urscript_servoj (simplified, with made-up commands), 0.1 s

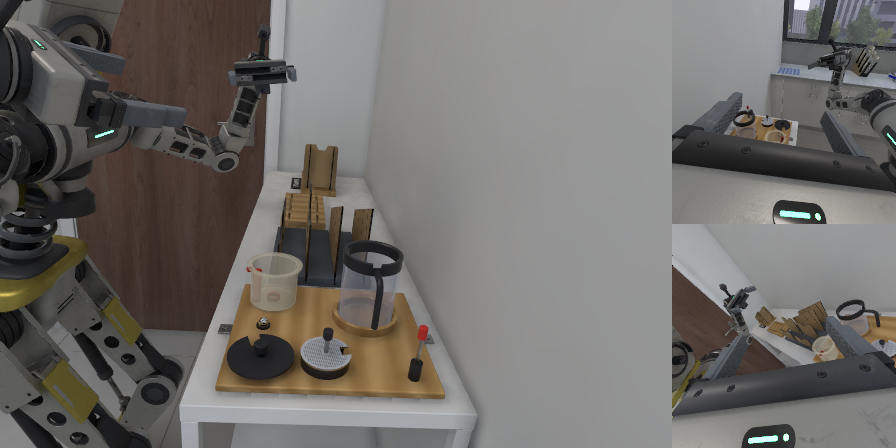R joints 24 53 50 126 -58 89 19, 291 -292 368, 57 81 -13, 73 -57 -36, 110. L joints 55 43 -9 116 -64 67 -25, 384 112 379, 17 -98 -7, -98 -15 -16, 110. Torso joints 357. Base. Camera 475 -791 411, 9 93 -35, 99 -6 10
right: servoj([0.4232, 0.9221, 0.8810, 2.1983, -1.0165, 1.5612, 0.3300])
right: rq_move(0)
left: servoj([0.9574, 0.7446, -0.1524, 2.0331, -1.1127, 1.1718, -0.4286])
left: rq_move(0)
set_torso([0.357])
set_base([0.000, 0.000, 0.0000])

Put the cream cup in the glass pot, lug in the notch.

right: servoj([0.4954, 0.8957, 0.7495, 2.2053, -1.0633, 1.5633, 0.4157])
left: servoj([0.9563, 0.7448, -0.1517, 2.0333, -1.1122, 1.1719, -0.4294])
